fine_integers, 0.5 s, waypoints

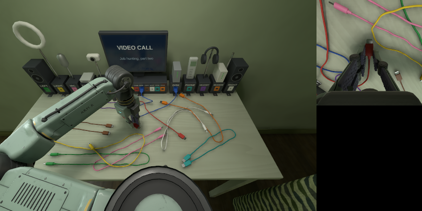R 571 113 55, -3 -5 -100, -82 58 0, 16. Base. Head 0 50. Camera 233 0 574, 65 0 -76, 0 -100 0
57056,11307,5453,14175,-27450,426,1571,0,0,0,16,8675

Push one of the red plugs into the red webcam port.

60576,15265,8314,18280,-24971,550,996,10,-2,0,16,8674
